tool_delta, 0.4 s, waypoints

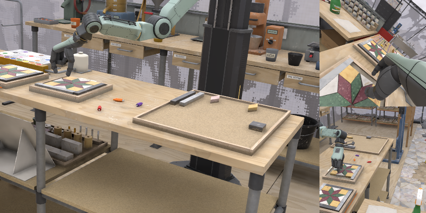R -400 459 1838, -4 100 1, -93 -4 37, 27, tips 20 24 149, 20 88 150, 7 52 89, -13 49 79. Base. Camera 535, 2 31 95, 100 -8 0

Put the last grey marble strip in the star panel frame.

R497483495500500490493t500506500i500495500m500500500r500500500 B500500500
